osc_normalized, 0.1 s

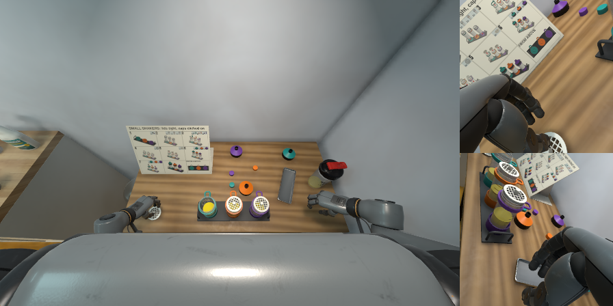R 261 -363 983, 0 0 -100, 64 77 0, 25, tips 17 26 123, 25 68 125, 6 67 124, -13 40 66. L 275 361 888, 0 0 -100, -96 29 0, 23, tips 17 -27 124, 25 -67 125, 6 -67 125, -13 -40 66. Base. Head 0 58. Camera 119 0 1650, 53 0 -85, 0 -100 0

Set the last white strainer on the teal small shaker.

[0.000, 0.000, 0.000, 0.000, 0.000, 0.000, 0.47, 0.000, 0.000, 0.000, 0.000, 0.000, 0.000, 0.000, 0.000, 0.000, 0.000, 0.000, 0.000, -0.001, 0.052, -0.046, 0.004, 0.001, 0.011, 0.51, 0.000, 0.000, 0.000, 0.000, 0.000, 0.000, 0.000, 0.000, 0.000, 0.000, 0.000, 0.000, 0.000, 0.000, 0.000, 0.000, 0.000]
